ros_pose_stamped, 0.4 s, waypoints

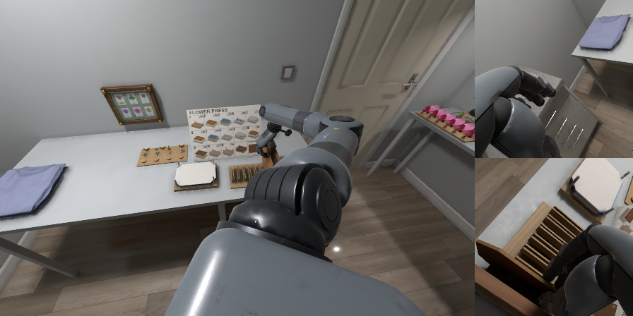R 158 -745 158, -31 -16 -94, 83 43 -35, 13, tips 17 33 123, 25 62 125, 6 62 125, -13 40 67. L 497 161 577, 0 0 -100, -100 0 0, 96, tips 17 13 122, 29 -106 123, 6 -107 125, -18 -107 121. Base. Head -70 45. Camera 79 -77 772, 25 -67 -70, -94 -35 0
right_pose: {position: {x: 0.1582, y: -0.7449, z: 0.1578}, orientation: {x: -0.512, y: -0.841, z: 0.150, w: 0.092}}
right_gripper: {position: 0.0126}
right_thumb: {thumb_x: 0.0168, thumb_y: 0.0325, thumb_z: 0.1235}
right_index: {index_x: 0.0248, index_y: 0.0616, index_z: 0.1247}
right_middle: {middle_x: 0.0056, middle_y: 0.0617, middle_z: 0.1247}
right_ring: {ring_x: -0.0131, ring_y: 0.0403, ring_z: 0.0667}
left_pose: {position: {x: 0.4972, y: 0.1613, z: 0.5774}, orientation: {x: 0.707, y: -0.707, z: 0.000, w: 0.000}}
left_gripper: {position: 0.0960}
left_thumb: {thumb_x: 0.0169, thumb_y: 0.0127, thumb_z: 0.1219}
left_index: {index_x: 0.0291, index_y: -0.1060, index_z: 0.1235}
left_middle: {middle_x: 0.0056, middle_y: -0.1069, middle_z: 0.1246}
left_ring: {ring_x: -0.0180, ring_y: -0.1070, ring_z: 0.1210}
base: {forward: 0.0000, left: 0.0000, turn_left: 0.000}
head: {pan: -1.216, tilt: 0.778}

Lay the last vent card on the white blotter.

right_pose: {position: {x: 0.1583, y: -0.7449, z: 0.1577}, orientation: {x: -0.515, y: -0.839, z: 0.150, w: 0.093}}
right_gripper: {position: 0.0002}
right_thumb: {thumb_x: 0.0168, thumb_y: 0.0375, thumb_z: 0.1235}
right_index: {index_x: 0.0236, index_y: 0.0533, index_z: 0.1248}
right_middle: {middle_x: 0.0056, middle_y: 0.0543, middle_z: 0.1248}
right_ring: {ring_x: -0.0131, ring_y: 0.0403, ring_z: 0.0668}
left_pose: {position: {x: 0.4972, y: 0.1614, z: 0.5775}, orientation: {x: 0.707, y: -0.707, z: 0.000, w: 0.000}}
base: {forward: -0.0001, left: 0.0000, turn_left: -0.001}
head: {pan: -1.215, tilt: 0.777}
